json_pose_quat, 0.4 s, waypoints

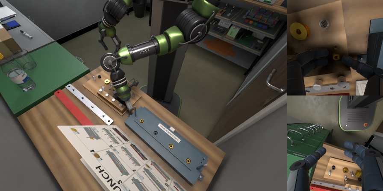R 147 -294 103, 0 0 -100, -5 100 0, 42, tips 0 -30 146, 12 29 147, -12 29 146. L 417 -99 10, 0 0 -100, 60 80 0, 28, tips 0 23 129, 12 -22 130, -12 -22 131. Base. Camera 733 97 604, -55 -17 -82, -33 95 2
{"right": {"position": [0.147, -0.294, 0.103], "rotation": [0.001, -0.025, 1.000, -0.002], "gripper": 0.042, "thumb": [0.000, -0.030, 0.146], "index": [0.012, 0.029, 0.147], "middle": [-0.012, 0.029, 0.146]}, "left": {"position": [0.417, -0.099, 0.010], "rotation": [0.000, -0.316, -0.949, 0.002], "gripper": 0.028, "thumb": [0.000, 0.023, 0.129], "index": [0.012, -0.022, 0.130], "middle": [-0.012, -0.022, 0.131]}, "base": [0.000, 0.000, 0.000]}

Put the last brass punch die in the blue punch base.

{"left": {"position": [0.417, -0.099, 0.008], "rotation": [0.000, -0.316, -0.949, -0.001], "gripper": 0.017, "thumb": [0.000, 0.017, 0.130], "index": [0.012, -0.017, 0.131], "middle": [-0.012, -0.015, 0.131]}}
